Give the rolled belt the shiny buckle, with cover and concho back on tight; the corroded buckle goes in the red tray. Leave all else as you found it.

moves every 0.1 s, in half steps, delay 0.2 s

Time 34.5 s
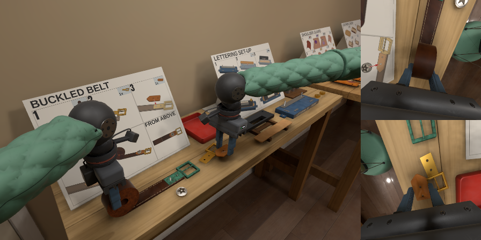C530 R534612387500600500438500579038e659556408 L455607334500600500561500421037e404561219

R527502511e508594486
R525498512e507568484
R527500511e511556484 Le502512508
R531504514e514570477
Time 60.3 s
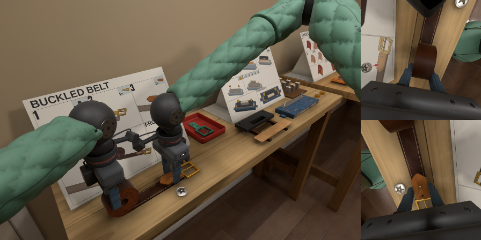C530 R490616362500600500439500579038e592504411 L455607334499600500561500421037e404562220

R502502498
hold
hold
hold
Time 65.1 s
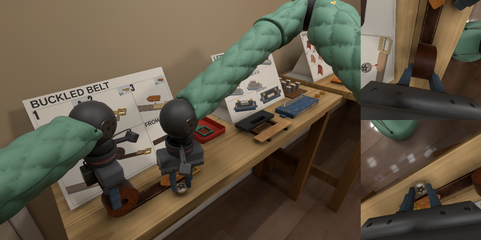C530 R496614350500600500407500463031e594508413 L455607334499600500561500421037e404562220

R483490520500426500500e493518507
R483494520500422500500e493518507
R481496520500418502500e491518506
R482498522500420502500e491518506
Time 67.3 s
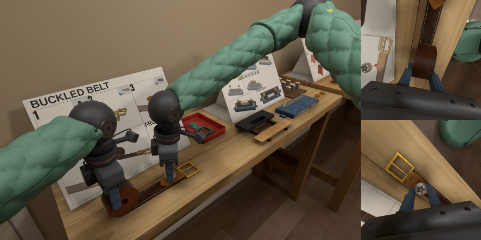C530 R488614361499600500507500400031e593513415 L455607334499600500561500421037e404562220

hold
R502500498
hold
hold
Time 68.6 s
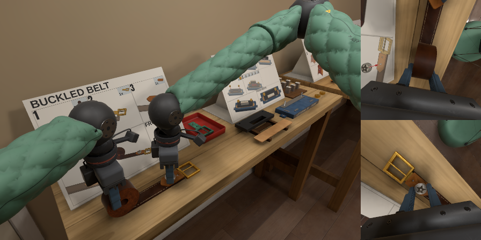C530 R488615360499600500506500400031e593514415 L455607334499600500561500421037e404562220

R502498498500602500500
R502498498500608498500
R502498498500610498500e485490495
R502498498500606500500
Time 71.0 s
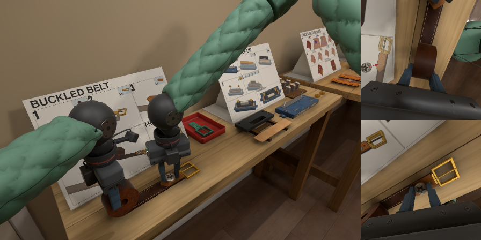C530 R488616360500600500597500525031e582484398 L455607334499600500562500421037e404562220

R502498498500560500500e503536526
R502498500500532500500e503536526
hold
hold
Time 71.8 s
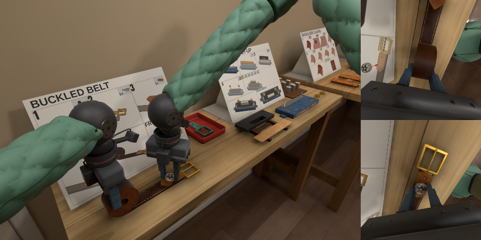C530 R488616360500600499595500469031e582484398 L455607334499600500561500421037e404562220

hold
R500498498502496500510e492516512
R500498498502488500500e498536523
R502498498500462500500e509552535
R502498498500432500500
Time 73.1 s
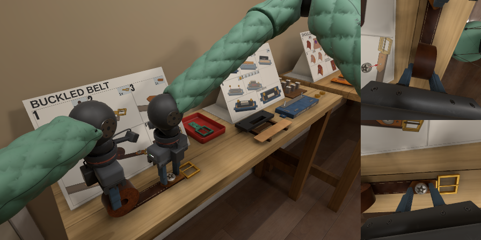C530 R489616360500600500552501586041e589500408 L455607334499600500561500421037e404562220

R502498498502382500500
R502498498500382500500e497532515
R502496498500384500500
R500496498500382500500
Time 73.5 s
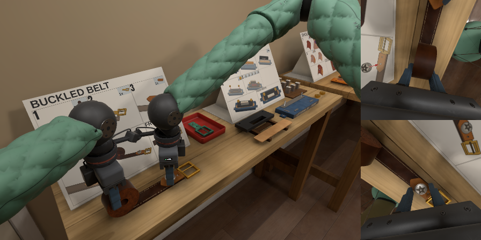C530 R488616360500600500483500598041e589502410 L455607334499600500561500421037e404562220

R499496496500382500500e494528511
R500498498500382500500
R502498498500382502500
R502496498500382502500e496528509
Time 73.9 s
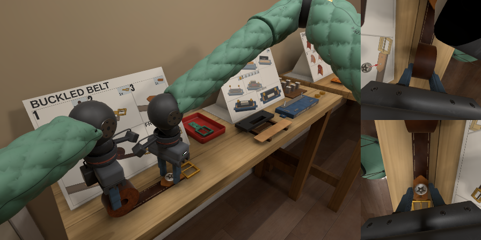C530 R488616360500600500416500554041e590507412 L455607334499600500561500421037e404562220

R502496498502380500500
R502496498502384500500
R499496496500384500500e496522509
R500496498500384500500
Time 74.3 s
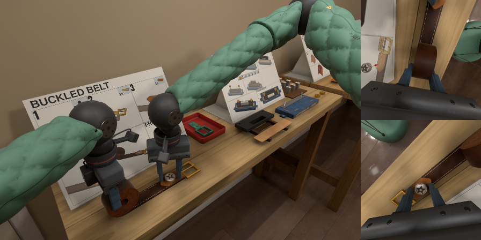C530 R489616360500600500404500473041e592511414 L455607334499600500561500421037e404562220

R502498500500382500500
R502496498500384502500e497520507
R501498496500404500500e493506503
R502498498500432500460
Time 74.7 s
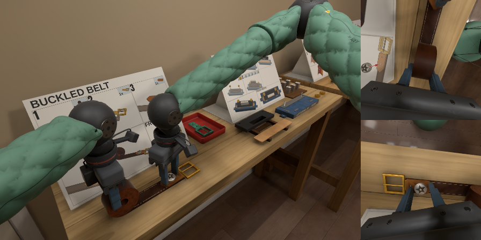C530 R488615361500600500455500411041e593514415 L455607334499600500561500421037e404562220

R500496498500464500500
R500498498500492500500
R499498496500528500500e480476490
R499498496500562500500e476454482
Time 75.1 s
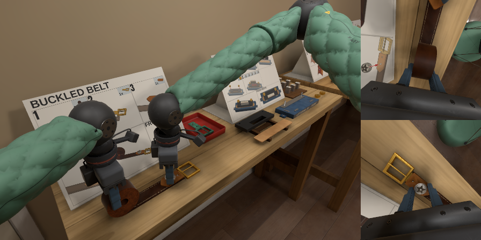C530 R488615360500600500506500400031e593515415 L455607334499600500561500421037e404562220

R499498496500590500500
R502498498500606500500
R502498498500616500500
R502498498500620500500e484482491
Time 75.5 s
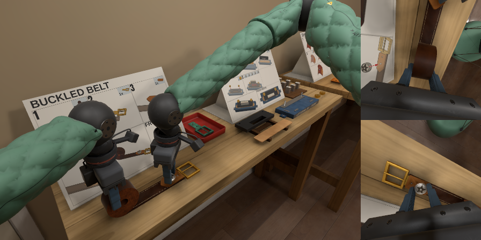C530 R488615360500600500469500405031e591508412 L455607334499600500561500421037e404561220

R502498498500616500500
R502498498500618500500
R500498498500614500500e480482490
R500498498500608500500e485502499
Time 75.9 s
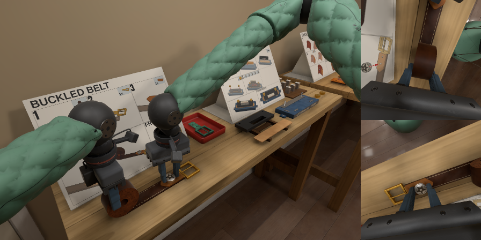C530 R488615360500600500405500469031e589501409 L455607334499600500561500421037e404562220

R500498498500610500500
R502498498500614500500e482490493
R502498498500618500500
R499498496500618500500
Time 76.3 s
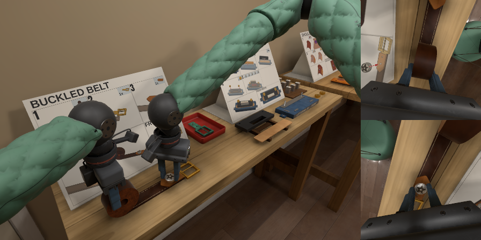C530 R488616360500600500407500536031e589500408 L455607334499600500561500421037e404562220

R499498496500618500500
R499498496500618500500
R500498498500616500500e477476484
R500498498500616500500
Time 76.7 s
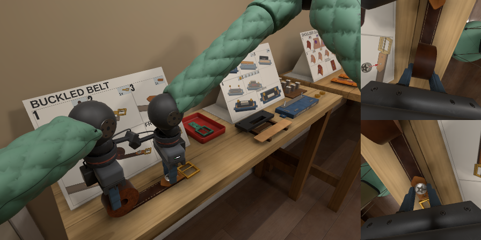C530 R489616360500600500475500597031e585491403 L455607334499600500561500421037e404562220

R502498498500616500500
R501498496500618500500
R499498496500616500500
R500498498500618500500
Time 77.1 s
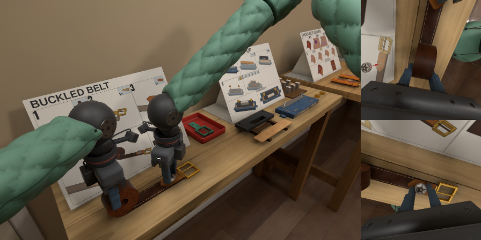C530 R488616360500600500554500584031e582483398 L455607334499600500561500421037e404562220

R500498498500616500500
R500498498500616500500
R502498498500600502500e466476470
R502498498502574500500e489508504
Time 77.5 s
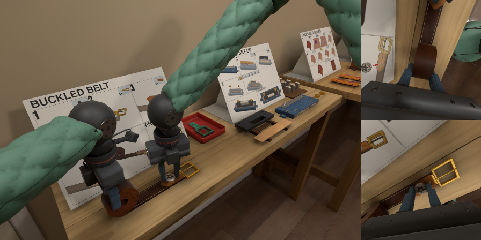C530 R488616360501600499597500526031e578476392 L455607334499600500562500421037e404562220

R502498498500542500500e501528524
hold
R500498498500504500500
R499498496
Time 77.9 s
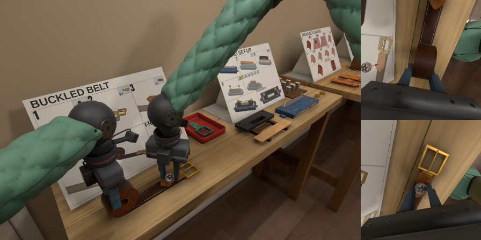C530 R489616361500600499595500470031e577474390 L455607334499600500561500421037e404562220

R499498496500500500510
R499498496500498500500e495520515
R499498496500494500500e501530524
R501498496500474500500e518562551
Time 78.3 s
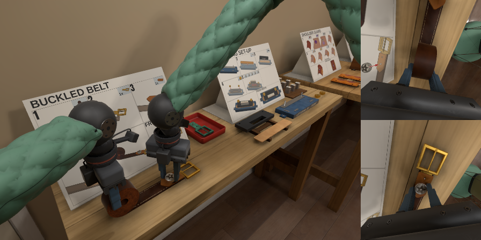C530 R488616360500600500595500469031e577474390 L455607334499600500561500421037e404562220

R502496500500446500500e524574561
R502498500500420500500
R500498498500400502500
R501498496500388502500
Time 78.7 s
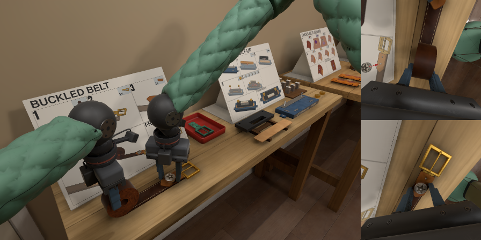C530 R488616360500600499599500487041e582483398 L455607334499600500561500421037e404562220

R502496498500384500500
R502496498502382500500e503548528
R500496498502382500500
R502498498500384500500
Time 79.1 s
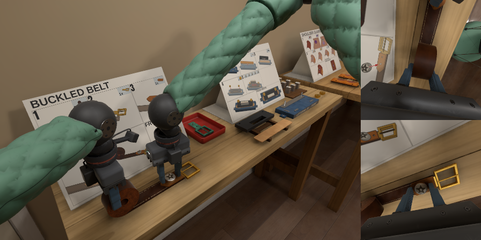C530 R489616360500600499581500559041e586491403 L455607334499600500561500421037e404562220

R500496498500382500500
R502498498500382500500
R500498498500384500500e498536519
R502498498500384500500
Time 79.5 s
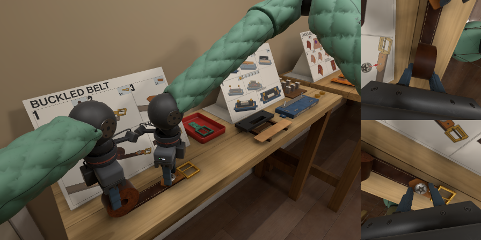C530 R488616360500600500499500600041e588500408 L455607334499600500561500421037e404562220

R501496496500384500500
R502496498502384500500e498530513
R500496498502382502500
R500498498500382500500
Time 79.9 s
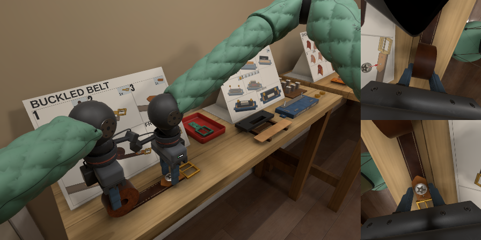C530 R489616360500600500433501574041e590504411 L455607334499600500561500421037e404561220

R500496498500382500500
R502498498500384500500e496526511
R502498498500384500500
R502496498500384500500e496526511
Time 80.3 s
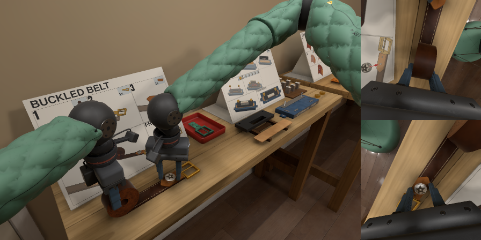C530 R488615360500600500400500500041e591508412 L455607334499600500561500421037e404562220

R499496496500384500500
R501496496500380502500
R500496498500382502500e500522508
R502496498500400500500e492508502
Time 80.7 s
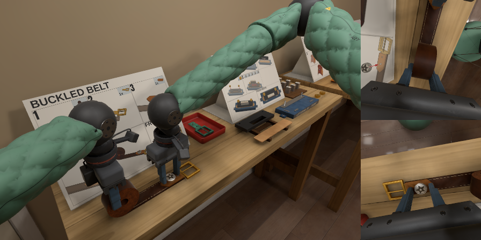C530 R488615360500600500433500426041e592512414 L455607334499600500561500421037e404561220

R502498498500422500500e484484493
R500496498500456500460
R500496498500484500500
R502498498500518500500
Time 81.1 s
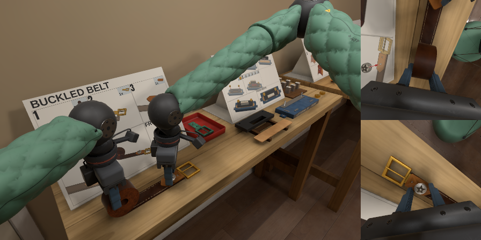C530 R488616360500600500498500400041e592512414 L455607334499600500561500421037e404562220

R502498498500552500500
R502498498500582500500
R502498498500602500500
R502498498500614500500e482486491
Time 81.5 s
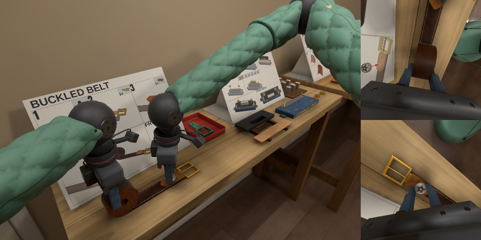C530 R488615360500600500483500402030e592509413 L455607334499600500561500421037e404562220

R502498498500618500500
R502498498500616500500e482486491
R499498496500616500500
R499498496500618500500e480484492
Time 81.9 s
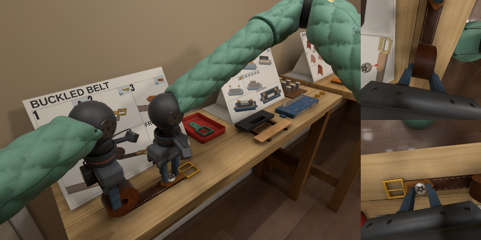C530 R488615361500600500417500444030e590505411 L455607334499600500561500421037e404562220

R499498496500616500500
R500498498500618500500
R500498498500618500500
R499498496500618500500
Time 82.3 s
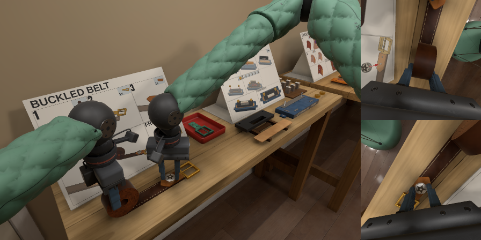C530 R489615360500600500401500514030e589501409 L455607334499600500561500421037e404562220

R499498496500616500500e477480486
R499498496500616500500
R500498498498616500500
R500498498500616500500
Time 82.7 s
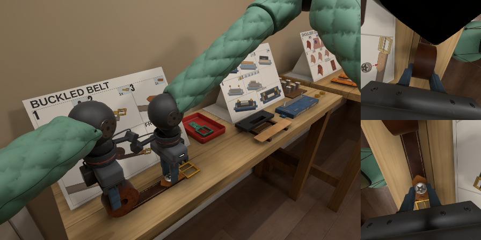C530 R489615360500600500454500589030e586493404 L455607334499600500561500421037e404562220

R500498498500616500500
R499498496500616502500
R500498498500616502500
R500498498500620500500
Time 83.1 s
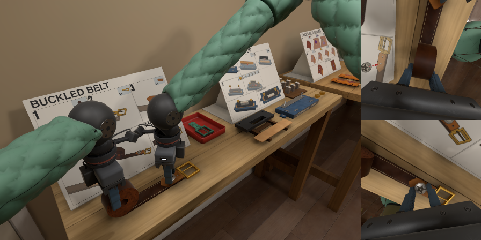C530 R489615360501600500524500597030e583487400 L455607334499600500562500421037e404562220

R500498498500618500500
R500498498500618500500
R502498498500616500500
R502498498500602500500e466476474
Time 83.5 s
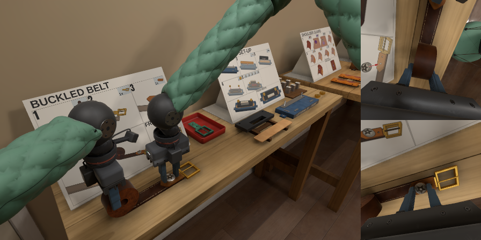C530 R488616360500600500593500538030e577475391 L455607334499600500562500421037e404562220

R502498498502576500500e487512509
R502498498502546500500e501530528
R502498498500520500500
hold
